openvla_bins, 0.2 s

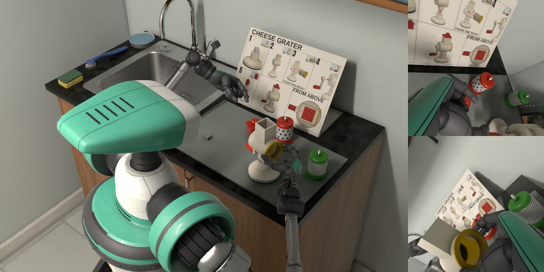R 225 53 1598, -56 -50 66, 83 -38 41, 66, tips 16 7 124, 24 88 126, 6 88 126, -10 43 56, -22 42 51. L 128 -130 1757, 44 81 -40, -72 4 -70, 26, tips 15 -18 124, 15 -75 126, 6 -43 74, -10 -40 66, -22 -39 59. Base. Camera 1201, -4 -77 -63

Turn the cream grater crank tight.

128 128 128 135 134 120 139 127 114 130 129 135 128 128 135 129 128 128 128 128 128 128 139 125 144 161 147 119 68 128 128 128 128 128 128 128 128 128 128 128 128 128 128 128 128 128 128
